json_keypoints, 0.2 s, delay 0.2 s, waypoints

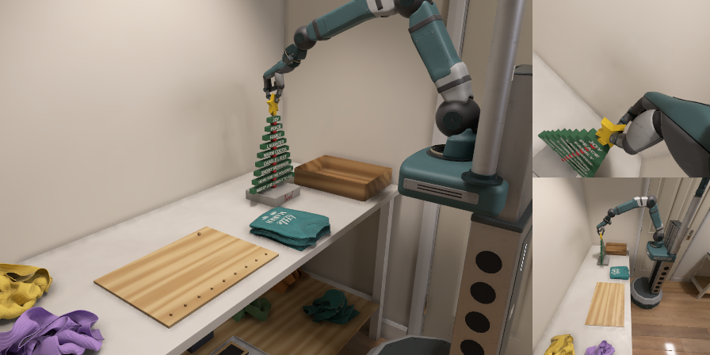R 671 32 1122, 1 -2 -100, 100 6 1, 0, tips 16 37 123, 16 59 125, 6 45 63. Base. Camera -277 1249 1371, 59 -73 -33, -78 -63 0
{"arm": {"points": [670.5, 34.2, 1241.6, 661.5, 31.2, 1121.5, 681.4, 32.3, 1121.7], "thumb": [15.7, 37.1, 123.4], "index": [16.1, 59.3, 124.8], "middle": [6.4, 44.8, 63.3]}, "base": [0.0, 0.0, 0.000]}

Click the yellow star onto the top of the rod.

{"arm": {"points": [669.0, 32.8, 1237.6, 659.8, 29.9, 1117.5, 680.0, 31.0, 1117.7], "thumb": [19.7, 67.6, 107.7], "index": [21.7, 28.3, 108.8], "middle": [6.3, 44.3, 63.4]}, "base": [0.0, 0.0, -0.001]}
